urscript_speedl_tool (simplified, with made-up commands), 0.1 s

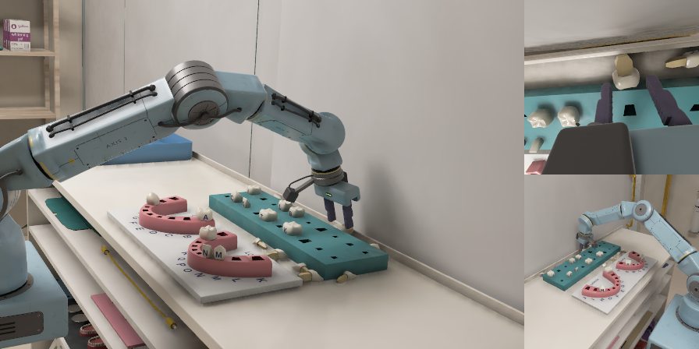R 181 421 1400, 23 96 17, 58 1 -81, 45. Base. Camera 471, 1 23 97, 100 -6 0

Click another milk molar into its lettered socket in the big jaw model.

speedl(in_tool([0.002, 0.004, 0.073, 0.00, 0.00, 0.00]), a=5)
rq_move(97)
set_base([0.000, 0.000, 0.00])
